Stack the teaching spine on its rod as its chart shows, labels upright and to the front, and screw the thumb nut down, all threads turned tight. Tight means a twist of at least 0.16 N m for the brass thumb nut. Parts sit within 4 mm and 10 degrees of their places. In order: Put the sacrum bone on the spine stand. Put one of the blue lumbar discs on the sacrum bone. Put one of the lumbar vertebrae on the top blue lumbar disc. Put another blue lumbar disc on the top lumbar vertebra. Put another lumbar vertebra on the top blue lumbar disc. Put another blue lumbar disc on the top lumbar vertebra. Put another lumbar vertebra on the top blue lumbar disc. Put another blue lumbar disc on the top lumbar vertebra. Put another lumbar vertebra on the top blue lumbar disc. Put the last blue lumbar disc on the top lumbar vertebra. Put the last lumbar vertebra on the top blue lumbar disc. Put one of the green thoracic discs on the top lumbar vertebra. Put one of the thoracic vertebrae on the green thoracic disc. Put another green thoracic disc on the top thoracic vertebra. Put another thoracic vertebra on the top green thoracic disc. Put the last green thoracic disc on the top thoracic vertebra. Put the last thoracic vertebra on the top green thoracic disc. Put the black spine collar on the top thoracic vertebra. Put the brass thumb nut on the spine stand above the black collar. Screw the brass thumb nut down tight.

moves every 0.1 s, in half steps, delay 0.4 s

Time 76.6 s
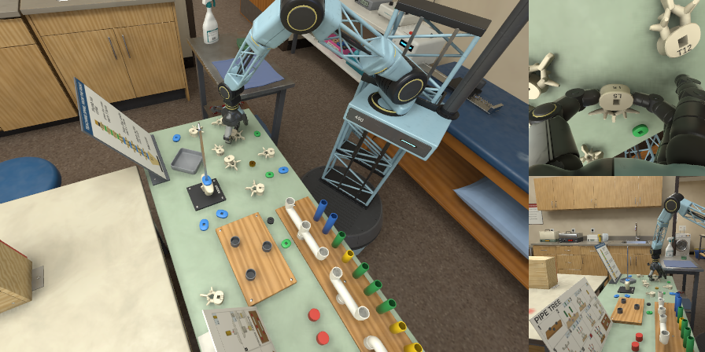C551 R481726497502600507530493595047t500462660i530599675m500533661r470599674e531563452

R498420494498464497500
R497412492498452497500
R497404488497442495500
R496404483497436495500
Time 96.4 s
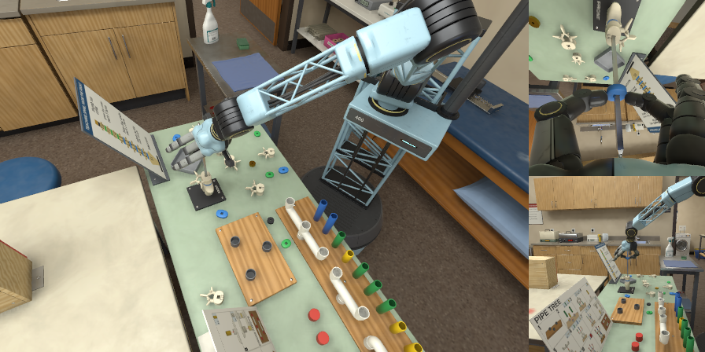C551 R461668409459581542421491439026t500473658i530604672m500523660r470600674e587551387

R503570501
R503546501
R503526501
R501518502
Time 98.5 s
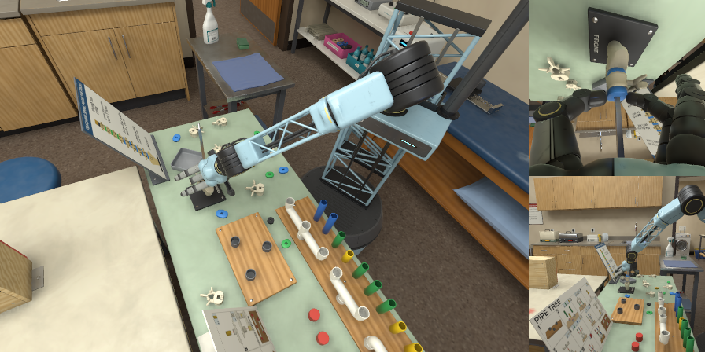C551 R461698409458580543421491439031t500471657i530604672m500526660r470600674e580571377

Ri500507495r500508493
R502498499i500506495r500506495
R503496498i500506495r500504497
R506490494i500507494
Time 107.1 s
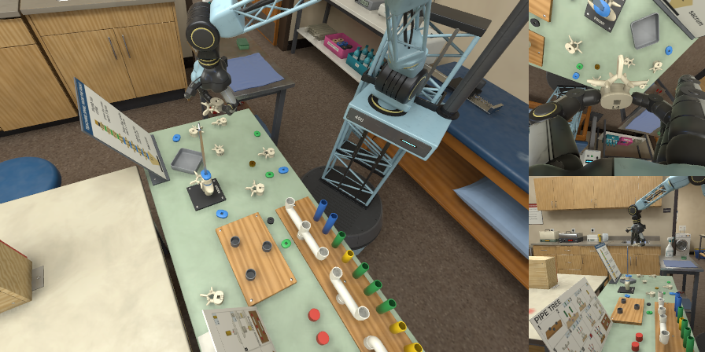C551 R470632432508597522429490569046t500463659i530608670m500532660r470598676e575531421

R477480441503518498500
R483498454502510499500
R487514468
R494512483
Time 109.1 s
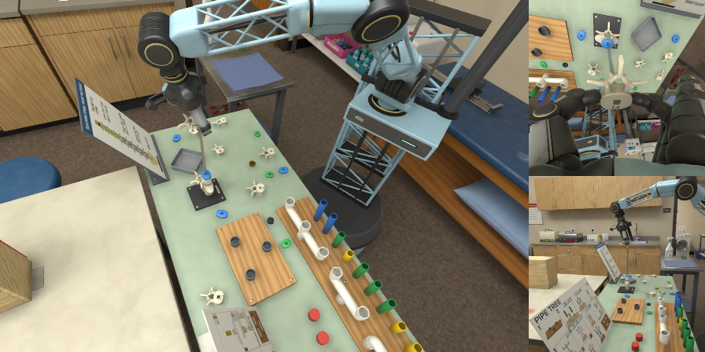C551 R461635410515596525447486584046t500463659i530608670m500532660r470598676e563549409

R503516501484498527500
R504512500480498532500
R503514501479498534500
R503516501479498534500
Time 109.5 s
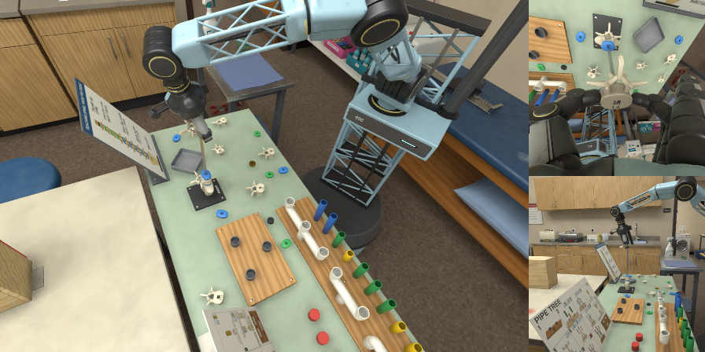C551 R461643410511597523447486584046t500463659i530608670m500532660r470598676e565548409

R503512501479498534500
R502514499479498534500
R502514499479498534500
R502512499481498533500
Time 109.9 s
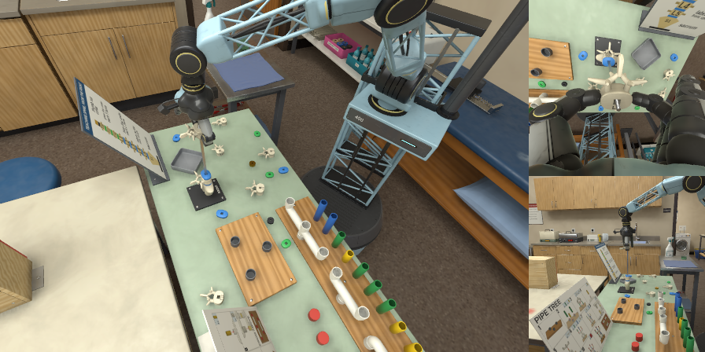C551 R461646410487599508449486585045t500463659i530608670m500532660r470598676e576535413

R502512499483498530500
R502510499487500525500
R500508500490500521500
R502506499491500515500
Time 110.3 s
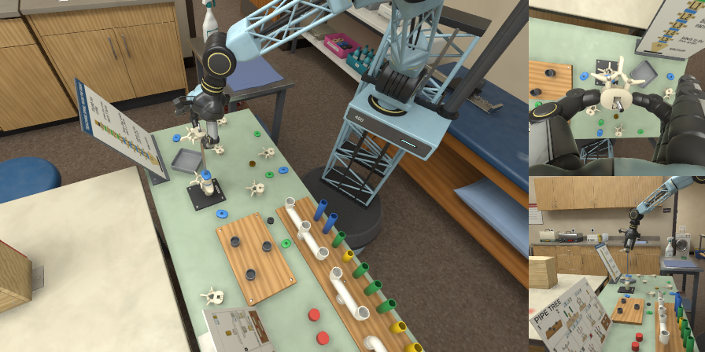C551 R460650409464593494451487586045t500463659i530608670m500532660r470598676e584526422

R501504502491500513500
R500504500493498511500
R501504502495498510500
R500504500495500508500
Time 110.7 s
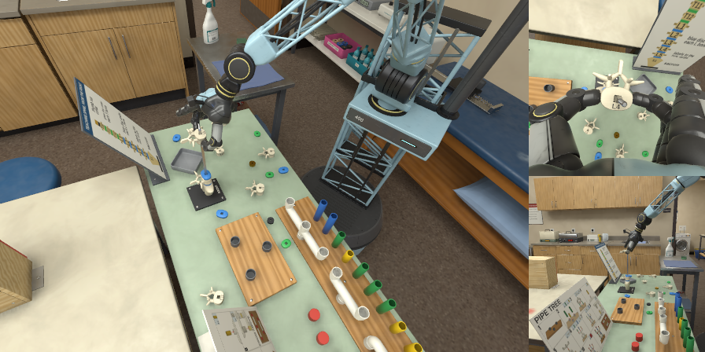C551 R460651409451586487452486587045t500464659i530608670m500532661r470598676e584521430

R502502499497500507500
R502500499498500504500
hold
hold
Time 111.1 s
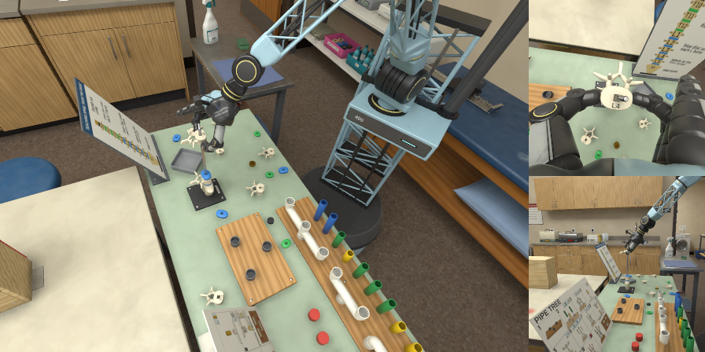C551 R460653409444581483453486587045t500463659i530608670m500532661r470598676e582519438

R500502500498500504500
R500502500496500505500
R501502502496500505500
R500502500497500507500
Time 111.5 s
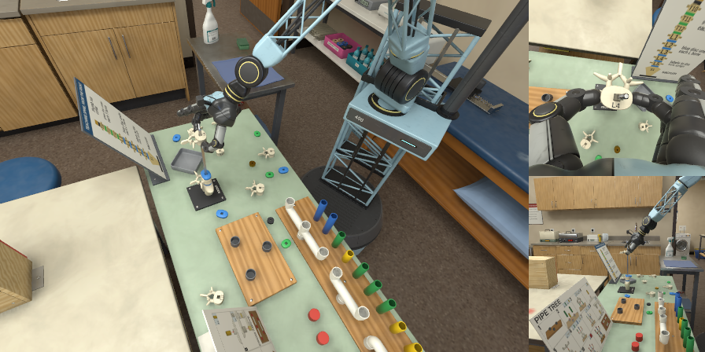C551 R460653409443580482453486587045t500464659i530608670m500532661r470598676e582519441

R500502500497498507500
R500502500496498505500
R500502500496500505500
R500502500497500507500
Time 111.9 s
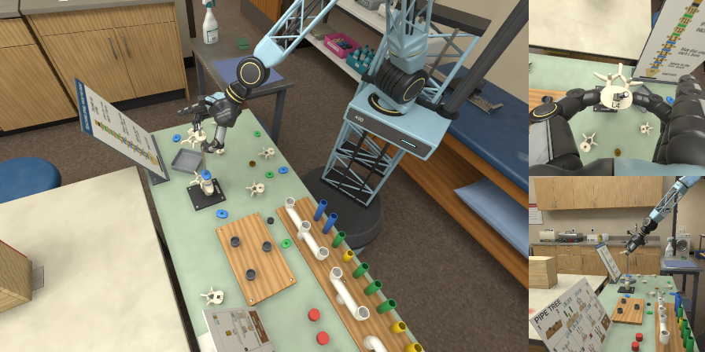C551 R460653409440578481454486588045t500463659i530608670m500532661r470598676e579518448

R500502500495500508500e480504551
R500502500494500506500
R500502500496500505500e480506546
R500504500495498508500e478508544
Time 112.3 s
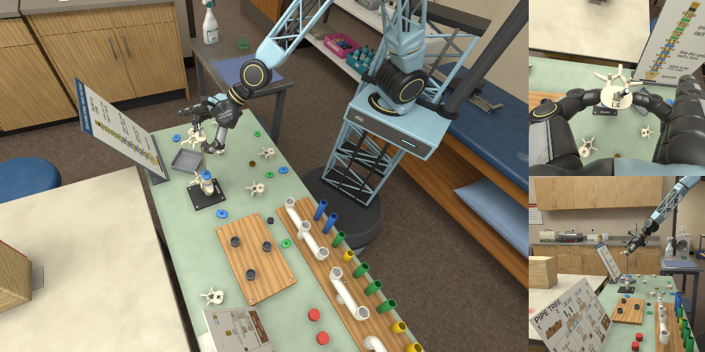C551 R460654409436574479454486588045t500463659i530608670m500532661r470598676e576519456

R500504500495498508500e479510542
R500504500495500510500
R500504500495500510500
R500508500493498511500
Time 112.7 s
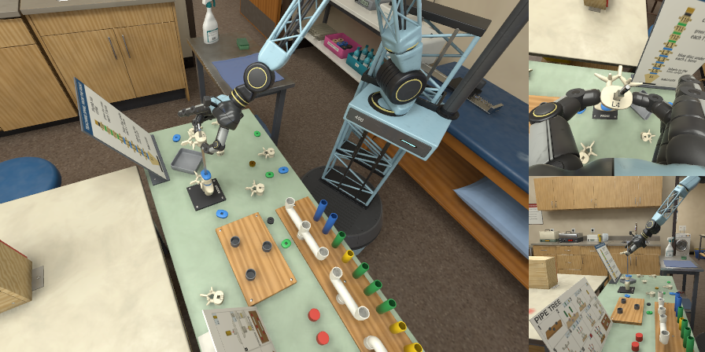C551 R460654409433571477455486588045t500463659i530608670m500532661r470598676e572520466

R500514500492498514500
R500524500492500514500
R500554500494500509500
R500588500
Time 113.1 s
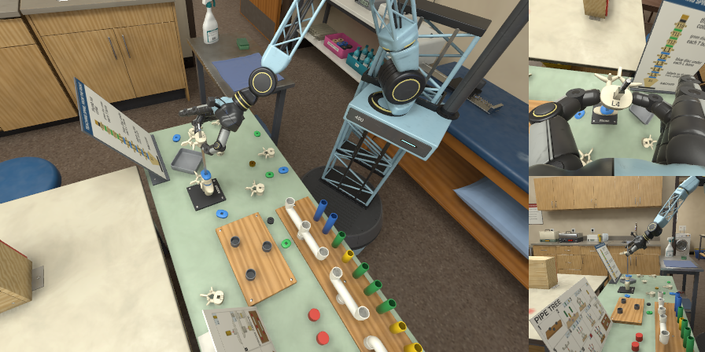C551 R460655409429565474455486588045t500463659i530608670m500532661r470598676e567522474

R498610501
R498614501
R500602500
R500584500
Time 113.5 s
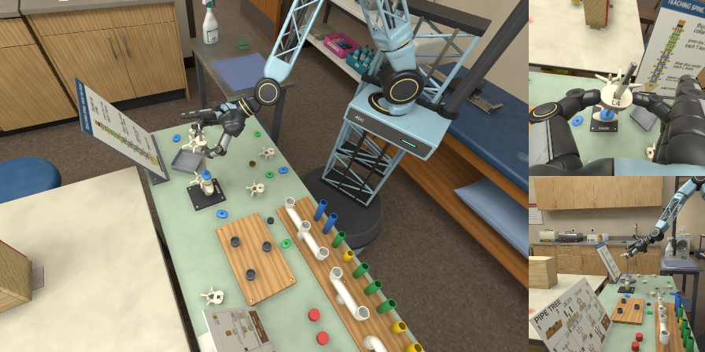C551 R460663409424558471456486589045t500463659i530608670m500532661r470598676e556532480

R501562502e457554506
R501544502e469540508
R500526500
R500514500
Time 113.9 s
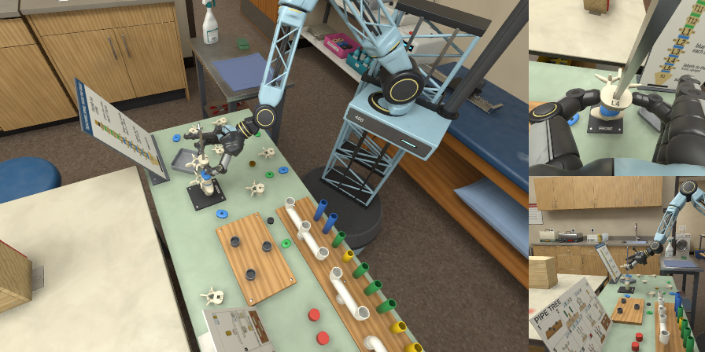C551 R459686409424558471456486589045t500463659i530608670m500532660r470598676e540548481

hold
hold
hold
R498500501500494500500
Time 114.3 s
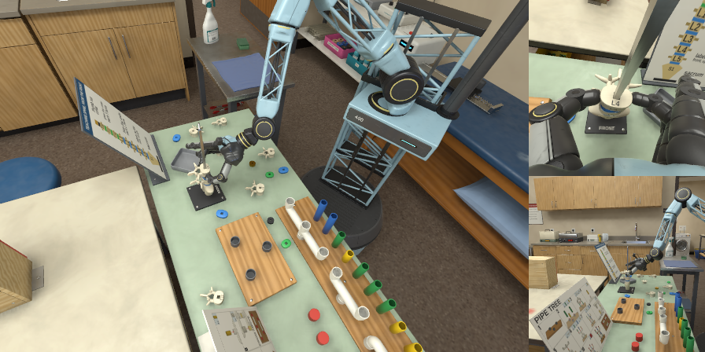C551 R460694409424558471456486589045t500463659i530608670m500532660r470598676e535554482

R498500501500486500500
R498500501500484500500
R500500500500486500500
R499498498500490500500
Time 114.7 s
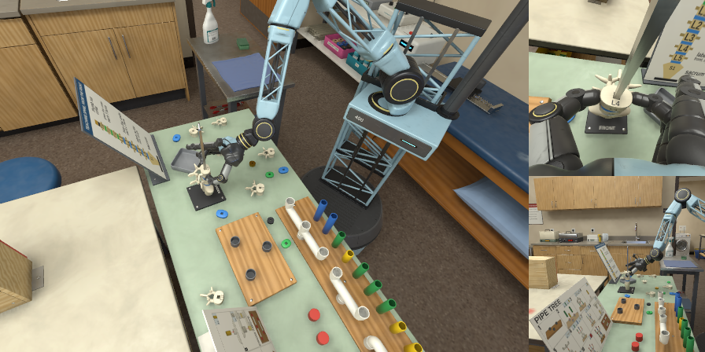C551 R460695409425558470454486588045t500463659i530608670m500532660r470598676e535554483

hold
R500500500
hold
Rt500503499m500496499
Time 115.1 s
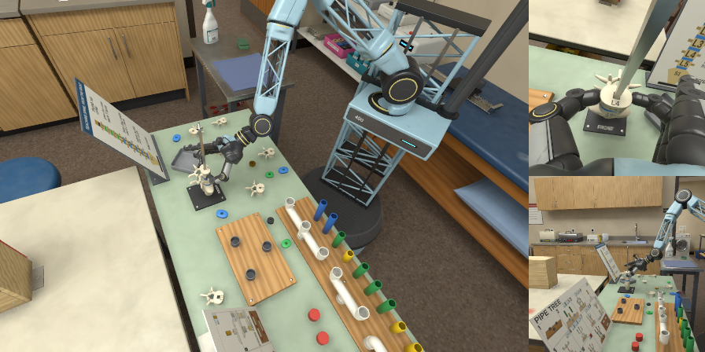C551 R460695409428559463446486583045t500463659i530608670m500531660r470598676e535555488

Rt500501500m500499500
Rt500500501m500501500
R501498502t500499501
Rt500499502m500501500
R500500500t500499503m500501500
Rt500495507m500503501
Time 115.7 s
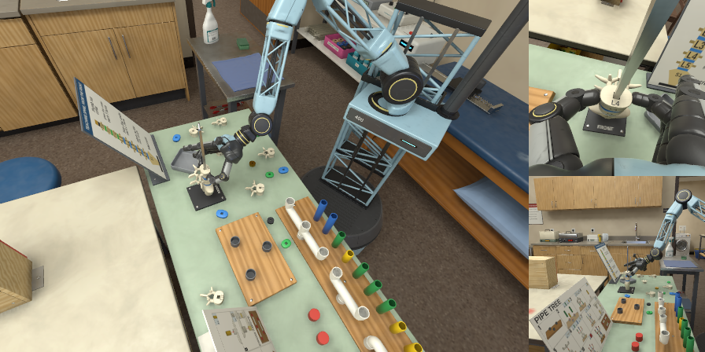C551 R460695409428558462445486583047t500462660i530608670m500533661r470598676e535555488

Rt500490510i500506496m500508509r500509495
Rt500493509i500507495m500506509r500515491
Rt500495506m500506509r500519487
R503498501t500499502i500511491r500517488
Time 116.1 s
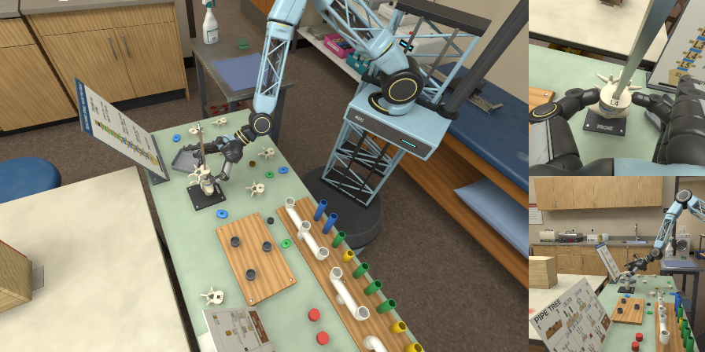C551 R460695409428558462445486583052t500459664i530608670m500534661r470598676e535555489

R506498501t500502499r500512491
R510494505i500509492r500508493
R517490508i500509492
R529482515t500503498
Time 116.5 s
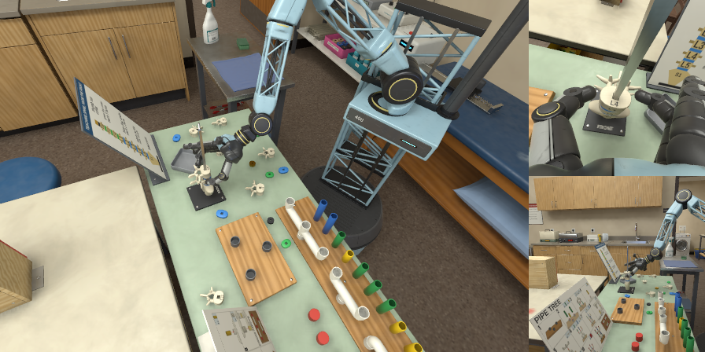C551 R460695409428558462445486583067t500452673i530616665m500542672r470619662e535555489

R539478520t500503496i500506495m500499498r500502498
R544476524507496496500t500506491m500496493
R547478525517490489500t500505492m500495492
R552484522529480486500m500496493
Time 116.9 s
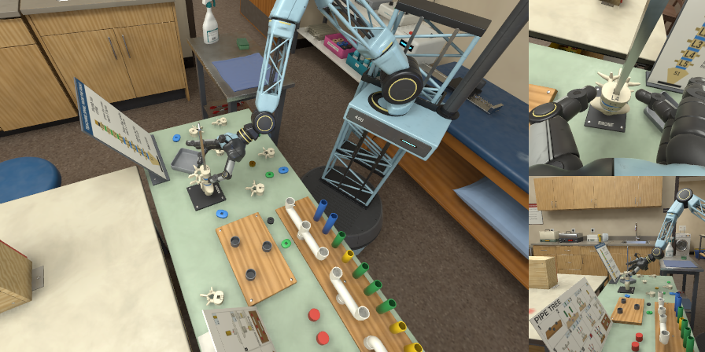C551 R465692411428558462445486583064t500455670i530622659m500542672r470623658e537552490

R554490522538470485500t500502497m500496494
R554496525543462482500t500501498m500496496
R554500525546456480500t500501498
R551502524545452478500t500502497
